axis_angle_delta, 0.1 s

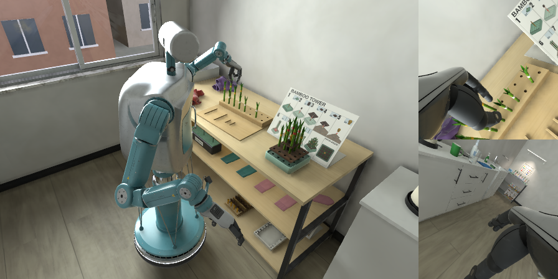R 372 -459 97, 20 10 -98, 85 -52 12, 96, tips 15 -12 123, 21 106 124, 4 106 125. L 324 499 266, 0 0 -100, -82 -57 0, 12, tips 15 -27 124, 15 -67 125, 6 -43 74. Base. Camera 372 -1024 879, -10 81 -57, 99 14 2

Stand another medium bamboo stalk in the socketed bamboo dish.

right position: 2.3 2.8 2.3; rotation: 0.49 -0.76 0.43 9.5; thumb: 0.0 0.0 0.0; index: 0.0 0.0 0.0
left position: 0.0 0.0 0.0; gripper: 1.3; thumb: 0.0 0.0 0.0; index: 0.0 0.1 0.0; middle: 0.0 0.0 0.0
